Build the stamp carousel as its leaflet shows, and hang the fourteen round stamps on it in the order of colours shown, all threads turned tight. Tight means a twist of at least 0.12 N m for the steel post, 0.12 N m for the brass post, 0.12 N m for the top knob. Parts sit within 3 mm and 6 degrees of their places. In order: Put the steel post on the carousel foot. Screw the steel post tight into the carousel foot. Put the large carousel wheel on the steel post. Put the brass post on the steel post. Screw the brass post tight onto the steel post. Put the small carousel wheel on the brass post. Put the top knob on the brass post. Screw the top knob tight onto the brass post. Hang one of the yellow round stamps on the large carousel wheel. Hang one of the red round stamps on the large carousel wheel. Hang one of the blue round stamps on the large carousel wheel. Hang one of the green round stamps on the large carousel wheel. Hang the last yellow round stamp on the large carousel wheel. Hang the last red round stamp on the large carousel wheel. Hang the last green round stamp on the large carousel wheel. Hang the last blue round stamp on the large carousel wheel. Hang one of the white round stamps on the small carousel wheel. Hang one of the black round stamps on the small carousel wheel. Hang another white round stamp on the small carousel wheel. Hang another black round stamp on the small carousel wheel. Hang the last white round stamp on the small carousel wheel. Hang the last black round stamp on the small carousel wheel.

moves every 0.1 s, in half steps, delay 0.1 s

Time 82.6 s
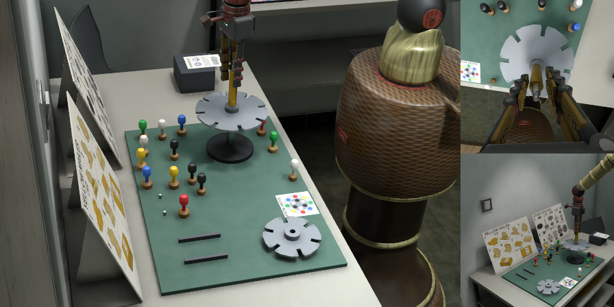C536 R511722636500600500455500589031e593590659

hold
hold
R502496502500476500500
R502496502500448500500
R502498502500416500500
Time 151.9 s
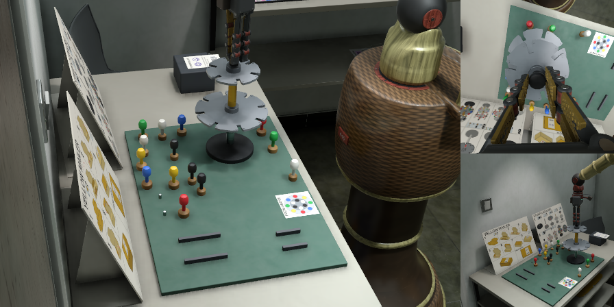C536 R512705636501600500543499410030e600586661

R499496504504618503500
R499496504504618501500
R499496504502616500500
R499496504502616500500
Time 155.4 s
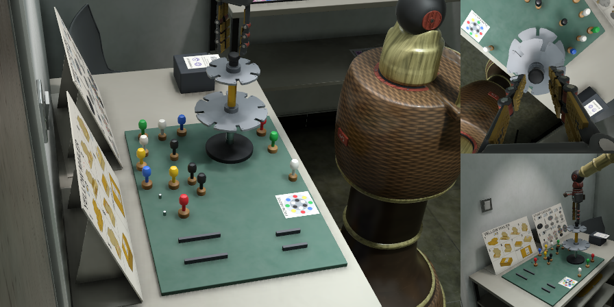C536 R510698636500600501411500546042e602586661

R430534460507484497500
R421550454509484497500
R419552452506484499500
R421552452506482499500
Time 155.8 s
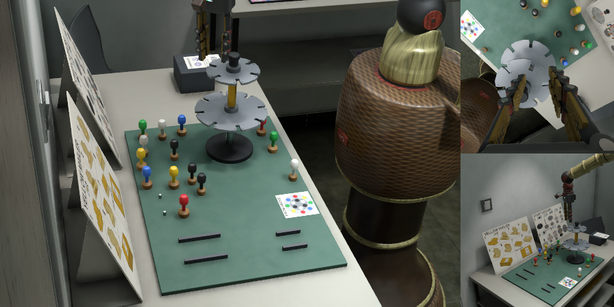C536 R497703628503600506407501536041e587592654

R421552454506482501500
R421552454506484501500
R419554454506484501500
R417554453506484501500
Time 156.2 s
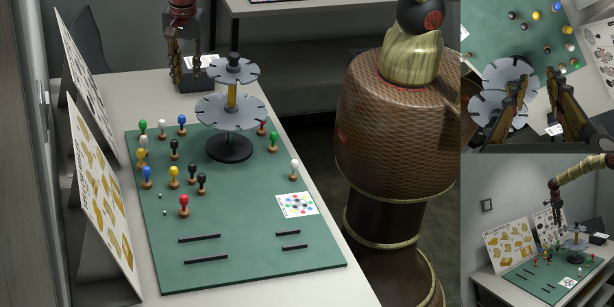C536 R480714618504599511403501525034e569605645

R418558456508482501500
R423562461508482501500
R432574470508482501500
R442584482508480501500
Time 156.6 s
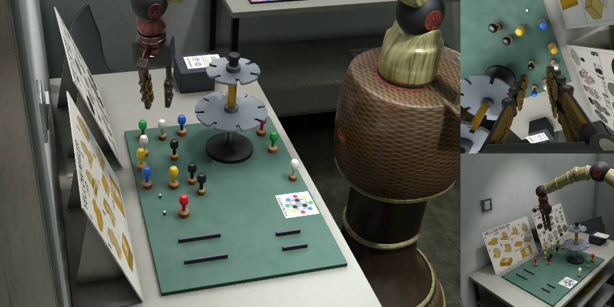C536 R464726609503598517401501514034e553622636

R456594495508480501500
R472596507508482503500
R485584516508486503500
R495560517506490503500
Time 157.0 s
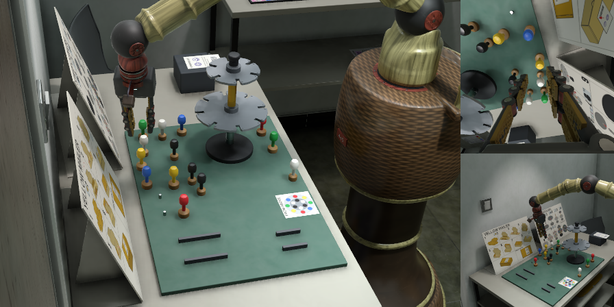C536 R454744606501597524400501501034e544639630

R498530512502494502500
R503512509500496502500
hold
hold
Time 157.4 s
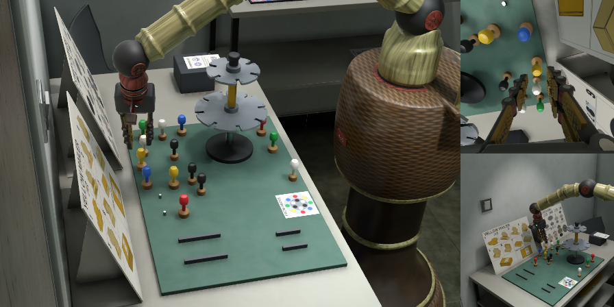C536 R453753608499597526400500496034e542643629

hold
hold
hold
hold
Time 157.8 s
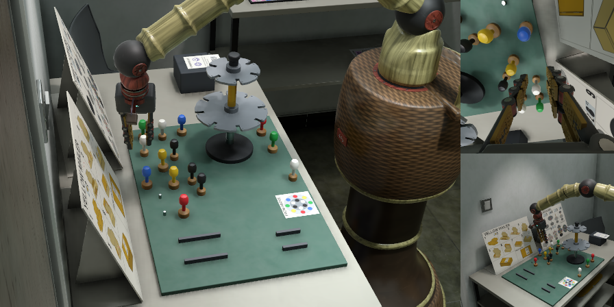C536 R453753608499597526400500496034e542643630

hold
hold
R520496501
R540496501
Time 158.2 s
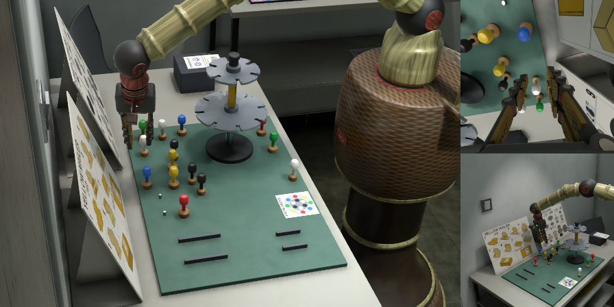C536 R453753608499597526400500496034e543643630

R571494500
R587492499
R582492498
R557494499
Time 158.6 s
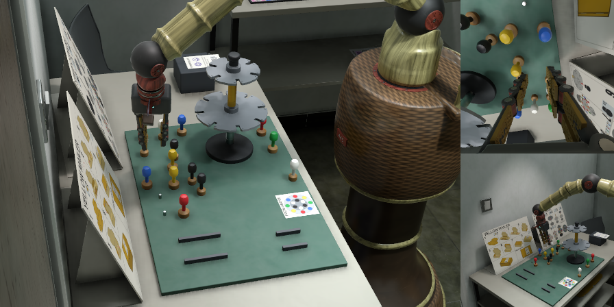C536 R465753608498597526400499496034e549634630

R528498503
hold
hold
hold
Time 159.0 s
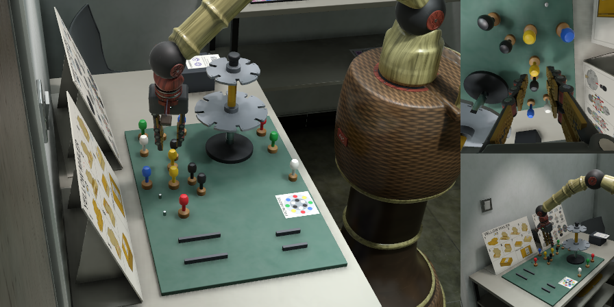C536 R472753608498597526400499496034e553629630

hold
hold
hold
R502496502
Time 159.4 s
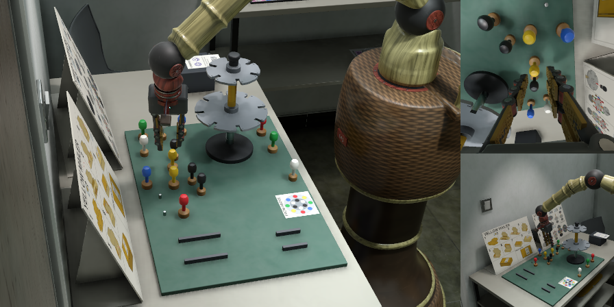C536 R472753608499597526400500496034e553629630

hold
R502494502
hold
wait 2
R505508505500498500500
